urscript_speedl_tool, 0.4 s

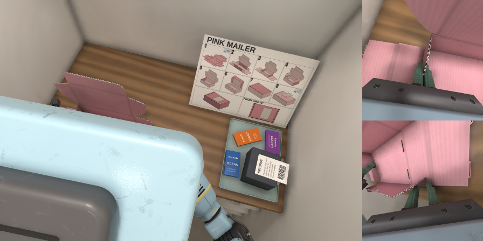R -101 890 271, -48 83 28, 84 53 -11, 21. L -358 896 423, 14 82 56, 97 0 -25, 2. Base. Camera 915, 6 90 44, 100 -6 0

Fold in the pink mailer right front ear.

speedl(in_tool([0.088, -0.080, 0.054, 0.21, -0.07, 0.05]), a=5) # right
rq_move(230) # right
speedl(in_tool([0.000, 0.000, 0.000, 0.00, 0.00, 0.00]), a=5) # left
rq_move(247) # left
set_base([0.000, 0.000, 0.000])
